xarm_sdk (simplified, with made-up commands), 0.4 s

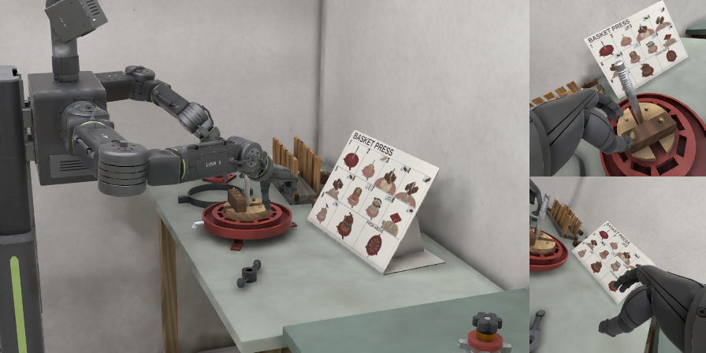R 491 -330 229, 20 19 -96, 89 38 26, 59, tips 12 4 105, 20 75 105, 6 75 106, -9 34 55, -18 33 50. L 506 83 159, 3 -32 -95, -100 -2 -2, 34, tips 13 -16 104, 20 -62 105, 5 -62 105, -9 -33 55, -18 -33 48. Base. Camera -108 -1978 847, 31 90 -31, 95 -32 1
right.set_servo_cartesian([491.4, -330.4, 228.6, 164.9, -5.2, 114.8])
right.set_gripper_position(618)
right.move_thumb(12.5, 3.8, 104.7)
right.move_index(20.5, 75.1, 105.4)
right.move_middle(5.7, 74.8, 105.6)
right.move_ring(-8.6, 34.3, 55.4)
right.move_little(-17.6, 33.1, 50.0)
left.set_servo_cartesian([505.7, 83.1, 158.5, -178.6, -18.5, -89.4])
left.set_gripper_position(355)
left.move_thumb(13.0, -15.9, 104.4)
left.move_index(19.9, -62.4, 105.3)
left.move_middle(5.2, -61.8, 104.7)
left.move_ring(-8.6, -33.2, 54.6)
left.move_little(-17.9, -33.2, 48.2)
base.move(0.0, 0.0, 0.0)

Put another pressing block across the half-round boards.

right.set_servo_cartesian([491.2, -329.8, 229.0, 164.9, -5.1, 114.8])
right.set_gripper_position(620)
right.move_thumb(12.3, 3.9, 104.7)
right.move_index(20.4, 75.0, 105.4)
right.move_middle(5.7, 75.0, 105.6)
right.move_ring(-8.6, 34.3, 54.7)
right.move_little(-18.1, 33.2, 49.5)
left.set_servo_cartesian([530.4, 173.9, 204.0, -178.9, -19.5, -73.3])
left.set_gripper_position(353)
left.move_thumb(12.8, -15.7, 104.4)
left.move_index(19.8, -62.2, 105.3)
left.move_ring(-8.7, -33.7, 54.9)
left.move_little(-18.0, -33.2, 49.2)
